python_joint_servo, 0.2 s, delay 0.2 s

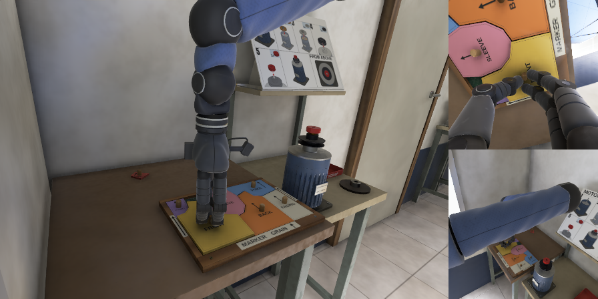R joints 97 25 -116 109 -66 -1 34, 673 -57 42, -2 2 -100, -75 67 3, 0, tips 0 -11 177, 15 16 179, -15 7 177. Torso joints 724. Camera 383 280 337, 57 -75 -32, -78 -62 6
arm.servo_j([1.688, 0.439, -2.019, 1.907, -1.148, -0.013, 0.597])
arm.gripper.move(0.000)
arm.move_thumb(0.000, -0.011, 0.177)
arm.move_index(0.015, 0.016, 0.179)
arm.move_middle(-0.015, 0.007, 0.177)
torso.move(0.724)

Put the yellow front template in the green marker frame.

arm.servo_j([1.682, 0.438, -2.021, 1.905, -1.145, -0.018, 0.596])
arm.move_thumb(0.000, -0.006, 0.175)
arm.move_index(0.015, 0.009, 0.176)
arm.move_middle(-0.015, 0.008, 0.177)
